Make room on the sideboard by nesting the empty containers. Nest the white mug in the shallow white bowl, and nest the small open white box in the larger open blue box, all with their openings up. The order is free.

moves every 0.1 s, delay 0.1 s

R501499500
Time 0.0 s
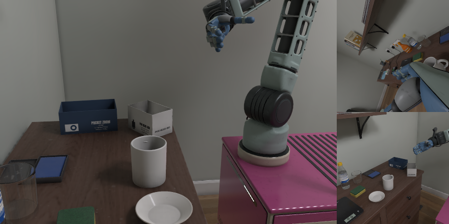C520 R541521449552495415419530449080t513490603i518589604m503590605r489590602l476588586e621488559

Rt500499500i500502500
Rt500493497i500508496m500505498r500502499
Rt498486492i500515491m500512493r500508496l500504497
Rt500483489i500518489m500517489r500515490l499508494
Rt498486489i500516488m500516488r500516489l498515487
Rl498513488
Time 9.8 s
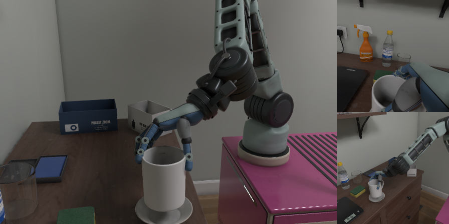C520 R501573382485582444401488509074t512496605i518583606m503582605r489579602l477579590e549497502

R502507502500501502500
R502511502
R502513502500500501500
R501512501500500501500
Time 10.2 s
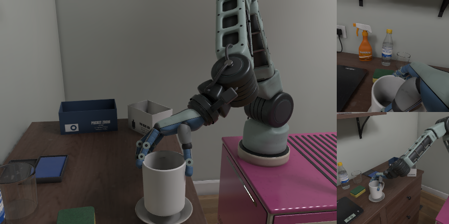C520 R502576382483581444401487510074t513495605i517583606m503582605r489578602l477579590e549497501

R500509501
R501505501
Rt499526502m502489500
hold
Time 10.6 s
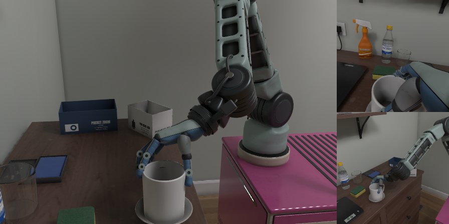C520 R502581382483581444402486510074t513495605i517583606m503582605r489578602l477579590e547498500

hold
R501500500t499513502i499490502m501494500r500497500
Rt501500500i499500500m499500500r500499500
Rt500499500i500501500m500501500r500502500l500502500
R501499501t500498500i500502500m500503500r500503500l500503499
Rt500498499i500502499m500504500r500504500l500504498
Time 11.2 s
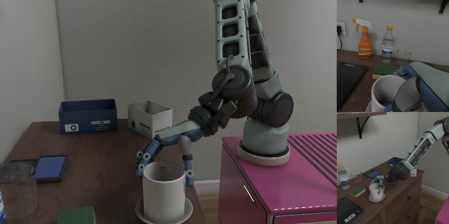C520 R502581382483581444402486510080t513492604i518586605m503584605r489580602l477580590e547498499

Rt500495498i500506497m500509498r500510499l500508496
Rt499488494i500513493m500512496r500516496l500514491
Rt499490495i500515491m501509496
Rt499495497i500510494l500506495
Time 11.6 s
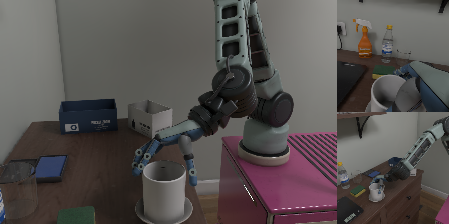C520 R502581382483581444401486510080t513484601i518593603m503594603r489593600l477592583e547498499

Ri500500499
R501491502t500501501
R503478506
R504468509
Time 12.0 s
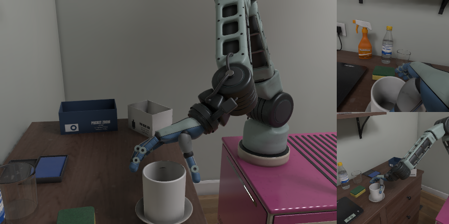C520 R502579383483581444401486510080t513482600i518597600m504597601r489597598l477595580e548498500

R504464511
R504472508l500500501
R502486504
R501496501
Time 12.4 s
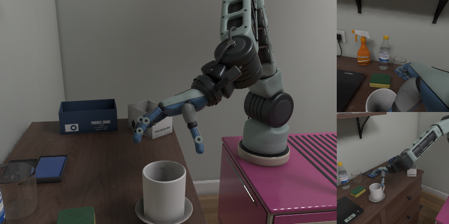C520 R503566386483581444402486510080t513482600i518597600m504597601r489597598l476595580e555493507

hold
hold
R500499515500501501500t500512505i500491505m500491504r500491504l500493505
R500499530501503501500t500515505i500488506m500488504r500487504l500487508
R500498541502506501500t500515504i500487504m500488503r500488503l500487508
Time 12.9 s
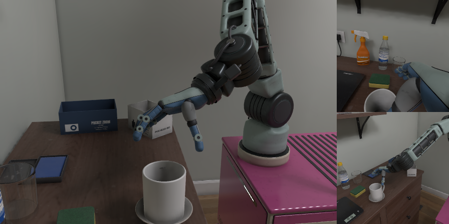C520 R503566389482581445402485510080t513483601i518596601m504595602r489596599l476593582e557492509

R499499548503510501500t500510501i500488502m500490501r500490501
R499498550503512502500t500504500i500488500m500487500r500488500l500496502
R499499552504512502500t500499500i500489500m500488500r500488500l501491503
R500499552504512502500t500498500i500489500m500488500r500488500l500489502
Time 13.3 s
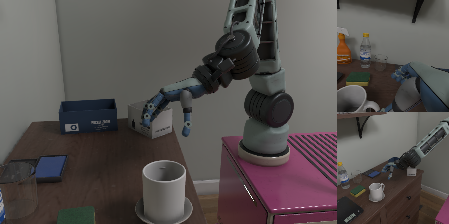C520 R502566409473583450404483523067t512499605i518578606m504580605r489580602l476581590e568487518

R499499552504513502500t501500500i500488500m500488500r500488500l500489501
R499499550504512501500t500510500i500489500m500489500r500489500l500489500
R499499551504512501500t500511500i500495500m500495500r500495500l500496500
R499499553504513502500t500511500i500497500m500496500r500496500l500496500
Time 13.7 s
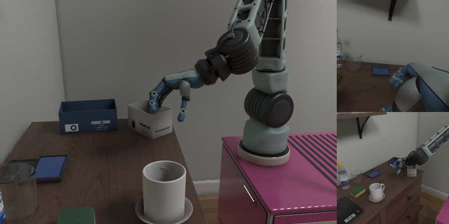C520 R501566432463584461410479539052t513500605i518564606m504565605r489565602l477567592e582483525

R499500551504512502500t500511500
R498501550504512502500t500503500m499500500
R498502550504512501500t500507499i500495499m500497499
R498506551504510501500t500503500i500499500m500499500
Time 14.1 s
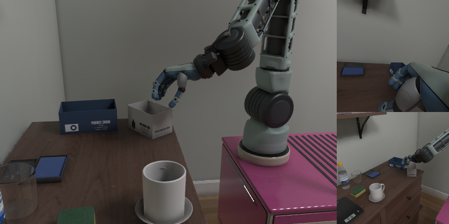C520 R499567455455585473420474553036t513513605i518561606m504561605r489561602l477563592e593482531

R498510548503507501500t500507499i500497499
R498514535t501517496i500493498m500496499
R498517524t500502500i500502500m500501500
R499511512
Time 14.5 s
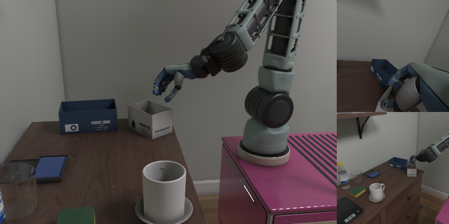C520 R498571476451585481426471561025t513521604i518557604m504559605r489561602l477563592e601483534

hold
hold
hold
hold
hold
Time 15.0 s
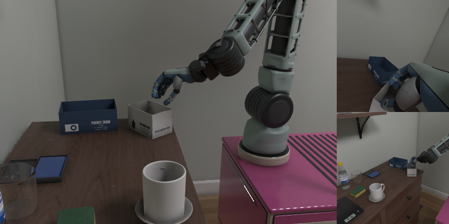C520 R497574479451585482426471561029t513519604i518561605m503561605r489561602l477563592e600483534

hold
R500499499
hold
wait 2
R499510499
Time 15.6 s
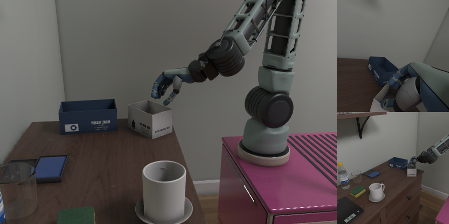C520 R497574478451585482426471561030t513519604i518561605m503561605r489561602l477563592e600483534

R497520498
R497524499
R498522500
R499519500
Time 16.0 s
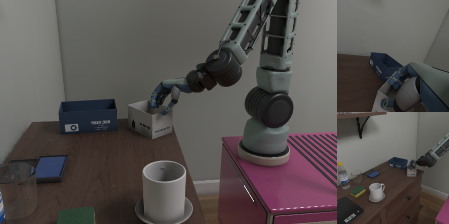C520 R496583478451585482426471561030t513519604i518561605m503561605r489561602l477563592e593482532

R500514499
R501507499
hold
hold
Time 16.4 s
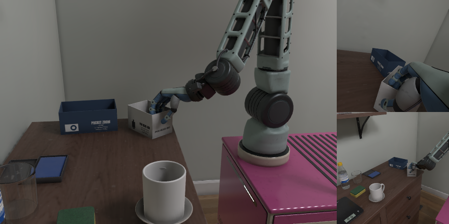C520 R495588477451585482426471561030t513519604i518561605m503561605r489561602l477563592e586483529

Rt500504500i500497500m500496500r500496500l500496500
Rt500505500i500496500r500495500l500495500
Ri500496500m500496500r500495500l500495500
Rt500504500i500496500m500496500r500495500l500495500
Rt500504500i500496500m500496500r500495500l500495500
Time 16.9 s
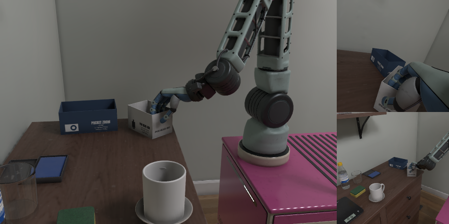C520 R495588477451585482426471561021t513523604i518557605m504557605r489556602l477558592e586483529

Ri500496500m500496500r500495500l500495500
Rt500504500i500496500m500496500r500495500l500495500
Rt500504500i500496500m500496500r500495500l500495500
Rt500504500i500495500m500496500r500495500l500495500
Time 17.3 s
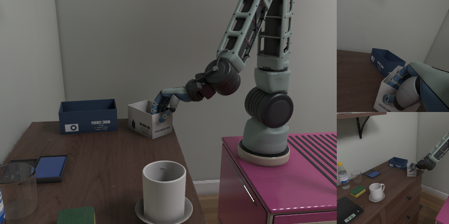C520 R495588477451585482426471561012t513527604i518552605m504552605r489550602l476552592e586483529

Rt500504500i500495500m500495500r500495500l501495500
Rt500504500i500495500m500495500r500495500l501495500
Rt500504500i500495500m500495500r500496500l500496500
Rt500504500i500495500m500495500l500497500
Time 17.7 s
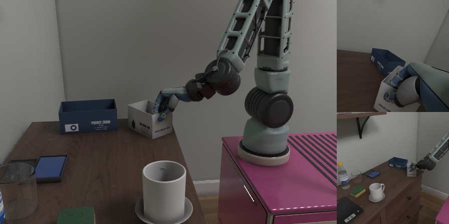C520 R495588477451585482426471561002t513532605i518547605m504546605r489544602l477546592e586483529

Rt500502499i500498499m500500499r500497500l500497500
Rt500507497i500496498m500500499
Rt501513495i499493497m500499499
R501497501t501515494i499492497m500498499
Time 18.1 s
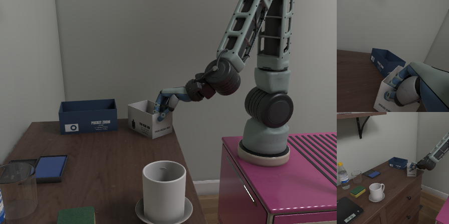C520 R495588477451585482426471561000t513533604i518546605m504544604r489541602l477543592e586483529

R501489501t501513495i499491496l500499500
R500478500i499490496m500497499r500499499
R501467500
R500459501r501497498
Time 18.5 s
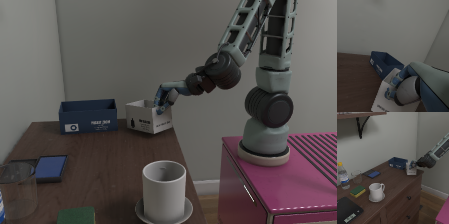C520 R495582478451585482426471561000t513535604i517546605m503544604r489541602l477542592e590482531

R495456503500498500500i500490496r501497499e537502508
R489457505500494500500
R484467508500488501500r500499500
R482480509500484501500
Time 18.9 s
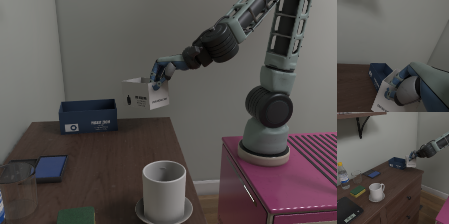C520 R492564479453585478422471556000t513535604i517546606m503543604r489540602l477541592e606483535

R481488510500483500500
R479492511500482500500
R479495511500482501500
R479497510499483501500
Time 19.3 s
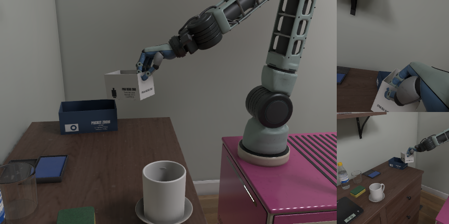C520 R483559483460585467410471533000t513535604i517546606m503543604r489540602l477541592e610483537

R484498508499487501500
R490498505500492500500
R493498504500494500500e491499508
R494497504500494501500e489499516
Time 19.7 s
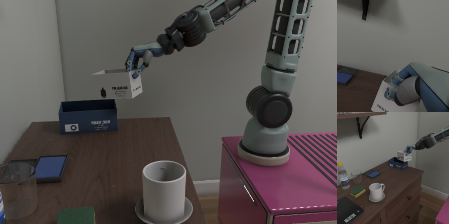C520 R476559486466585460406471517000t513535604i517546606m503543604r489540602l477541592e606483536

R494498503500494501500e487499517
R493500503500494500500t500511496
R494499503500494500500
R495497503499495501500
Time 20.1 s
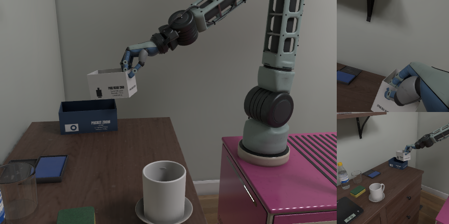C520 R473559487470585457405471508000t513535604i517546606m503543604r489540602l477541592e600483543

R495499503499496500500
R494501503500496500500
R495499503500495500500
R495498503500495500500
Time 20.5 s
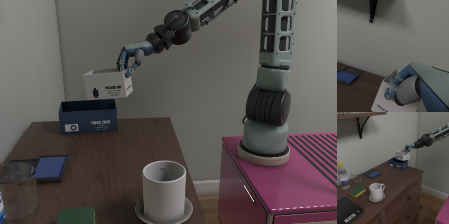C520 R471559489473585455405470502000t513535604i517546605m503543604r489540602l477541592e594483551

R495499503500496500500
R493499503500495501500
R491499504500492501500
R489500505500491500500
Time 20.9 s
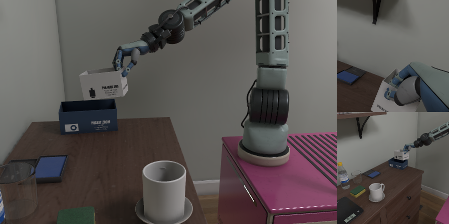C520 R468559490476585453405470494000t513535604i517546605m503543604r489540602l477541592e589484559

R488501505500490499500
R484501507500488500500t499511496m500497498
R480501509500485501500
R478503509500487500500
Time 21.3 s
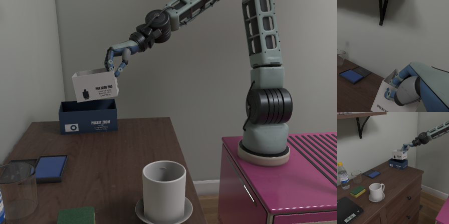C520 R461559493485585449407470477000t513535604i517546605m503543604r489540602l477541592e577489573

R479505509500491500500e474510511
R486503506e485505503
Re494502501
hold
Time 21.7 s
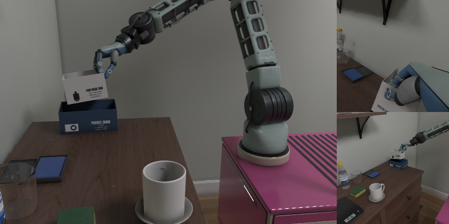C520 R453561496491585448410470467000t513535604i517546605m503543604r489540602l477541592e565494580

hold
hold
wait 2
R502499499
hold
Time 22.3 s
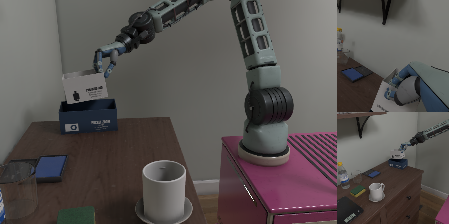C520 R454561496491585448410470467000t513535604i517546605m503543604r489540602l477541592e565494580

hold
R501506499501501506500
R502515499502502510500
R501522499502502508500
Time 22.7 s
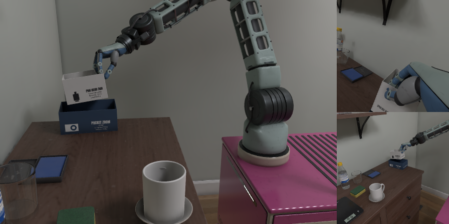C520 R454562496487585449411467467000t513535604i517546605m503543604r489540602l477541592e564495583

R499527498
R498530498500501501500
R498530498e469530527
R498529499
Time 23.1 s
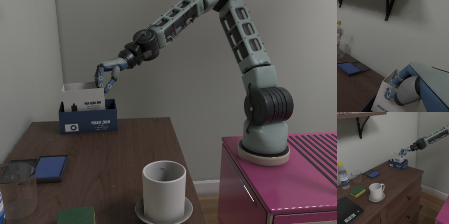C520 R453574495480584450413461469000t513535604i517546605m503543604r489540602l477541592e554505595

R498525499
R499519499
R501514499
R501507500
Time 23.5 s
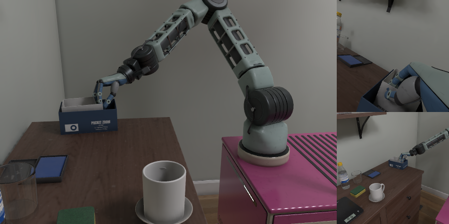C520 R451586495480584450413461469000t513535604i517546605m503543604r489540602l477541592e543517604

hold
R501500499
hold
Rt499508497i500492497r500499500
Rt500503499i500497499m500499499r500499500
R500500499t500499500i500501500m500501500r500501500l500501500
Rt500498500i499502500m500502500r500502500l500503500
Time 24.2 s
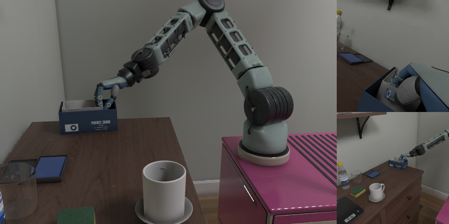C520 R451587495480584450413461469000t513534604i518546606m503543604r489540603l477541592e541519606

Rt499497500i500503500m500504500r499505500l500504500
Rt499496500i500504500m500505500r500505500l499505500
Rt499491500i500507500m500508501r500510500l500512500
R501498500t500493500m500507501r501508499
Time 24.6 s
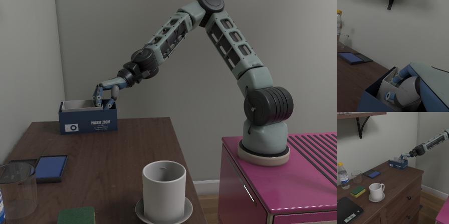C520 R451588495480584450413461469005t513531604i517550606m503548604r489545602l477546592e541519606

Rr501509500
Rl500504500
Rm501501500
R500499499
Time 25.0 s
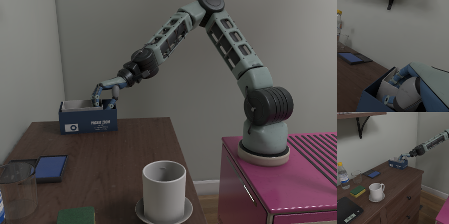C520 R451588495480584450413461469017t513525604i517555606m503554605r490554602l477556592e541519606

R499499499
R499499499
R499497498
R500488498
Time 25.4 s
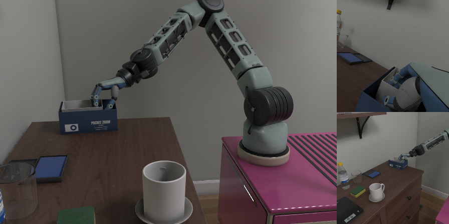C520 R450588495480584450413461469017t513524604i517555606m504554605r490555602l477557592e541519606

R501477499e518477484
R501468500e526469477
R501467500
R501478500
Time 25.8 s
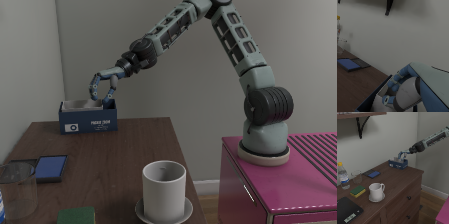C520 R450577495480584450413461469017t513524604i517555606m504554605r490555602l477557592e547511599

R501492500
R501498499
hold
R501496499t500495500i500504499m500505500r500504500l500504500
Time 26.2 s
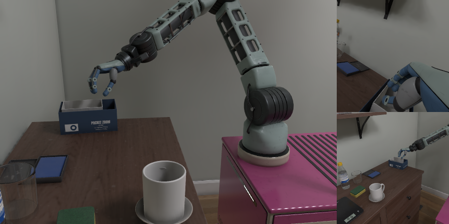C520 R450574495480584450413461469017t513524604i517555606m504554605r490555602l477557592e552506595

R502482500t500487500i500512499m500513500r500511500l500513500
R505467501t500479501i500520500m500518501r500518500l499519499
R519463505t500474500i500525500m500522501r500525500l499521496
R533468510t500476499i500523499m500524500r500523500l500518494
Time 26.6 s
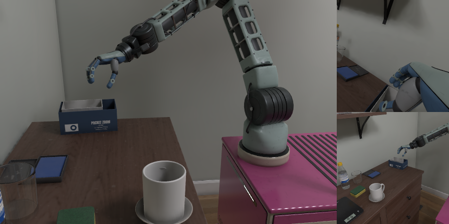C520 R452565495480584450413461469047t513509605i517570605m504569606r490569603l476572592e558500590

R542477512r500516499
R544484511r500508499l501506497e552493502
R540488510
R533490509r500502500l500502499
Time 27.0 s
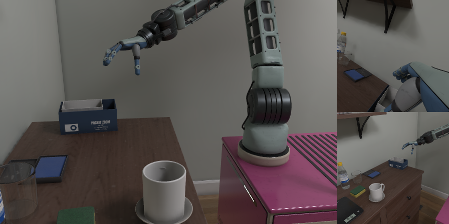C520 R470556501480584450413461469080t513490603i517588604m504589605r490589602l477587586e582493586

R521494505
R508497501
hold
R501499500
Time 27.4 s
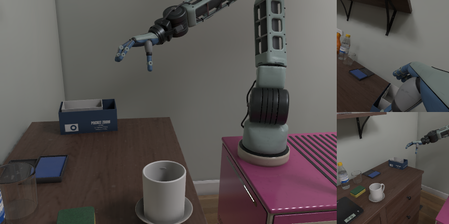C520 R477554503480584450413461469080t513490603i517589604m504589605r490590602l476588585e594493586

hold
hold
hold
hold
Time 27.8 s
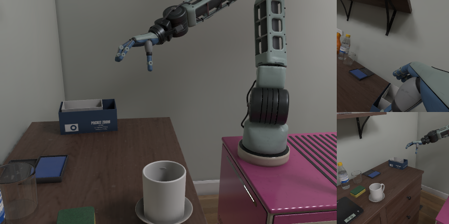C520 R477554503480584450413462469080t513490603i517589604m504589605r490590602l477588585e594492585

hold
hold
hold
hold
